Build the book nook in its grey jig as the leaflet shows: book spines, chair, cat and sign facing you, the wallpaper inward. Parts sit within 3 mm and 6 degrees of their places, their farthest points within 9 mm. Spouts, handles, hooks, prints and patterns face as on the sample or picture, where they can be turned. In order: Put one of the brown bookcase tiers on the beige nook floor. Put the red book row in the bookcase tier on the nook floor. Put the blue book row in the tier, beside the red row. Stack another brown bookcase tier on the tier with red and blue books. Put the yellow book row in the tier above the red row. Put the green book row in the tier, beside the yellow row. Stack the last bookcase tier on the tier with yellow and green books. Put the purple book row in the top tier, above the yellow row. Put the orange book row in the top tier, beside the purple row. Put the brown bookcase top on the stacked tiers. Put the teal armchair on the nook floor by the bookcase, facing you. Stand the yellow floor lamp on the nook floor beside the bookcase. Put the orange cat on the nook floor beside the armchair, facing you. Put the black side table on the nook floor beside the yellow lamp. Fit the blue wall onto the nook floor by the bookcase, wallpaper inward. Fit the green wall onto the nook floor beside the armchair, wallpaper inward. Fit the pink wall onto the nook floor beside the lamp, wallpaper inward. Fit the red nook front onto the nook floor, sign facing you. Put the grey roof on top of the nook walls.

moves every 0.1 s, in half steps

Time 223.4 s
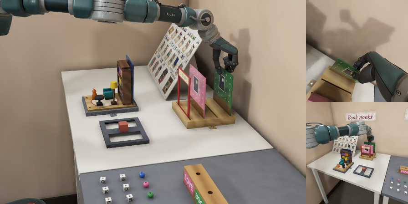C524 R568625602501600501597498525008t515536625i524557626m506559625r490540566l478539559e469561560

Rt500506500i500494500m500495500
Rt500505499i500494499m500495500
Rt500501499i500498499m500495500
Rt500503499i500497499m500497500
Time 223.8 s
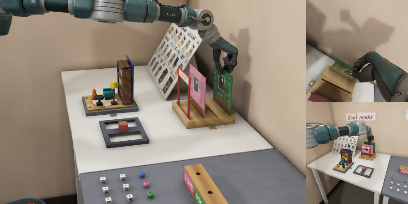C524 R568625602501600501597498525002t515537625i524554626m506554626r490540566l478539559e469561560

Rt501510497i499495498m500499498
Rt501516495i498492497m500497497r500500497l501500497
Rt502520493i497491496m500494496
R494494501t502518494i497490497r500500497
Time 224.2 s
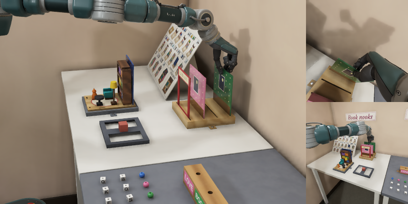C524 R568625602501600501597498525000t515540624i524554626m506554625r490540564l479539557e469561560

R494478501r500500497l501500498
R495460503i498489496l501500498
R493446505500496500500r500500497l500500498
R488440508498490500500r500500497l500500498
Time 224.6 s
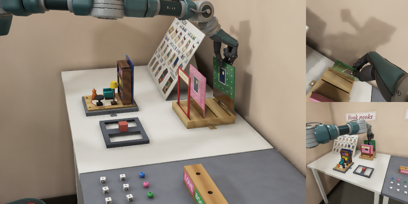C524 R568618602501600501596498526000t515540625i525553626m507554625r490540561l479539555e469558559

R478426518498480502500
R465416531497470503500i497492496r500501498l500501498e497464493
R450414542495466503500
R438422550495464503500
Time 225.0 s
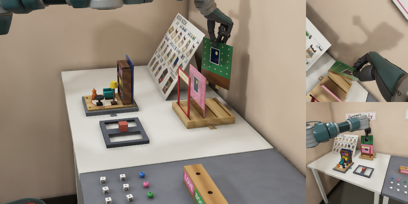C524 R560600609500600498588501548000t515540625i525553625m507555625r490540558l479540552e468550555

R428440558495464503500i497491497r500501499l500501499
R421456562495464503500
R414472567495462503500e495482493
R411486569495462503500m499492496r499501499l500501499
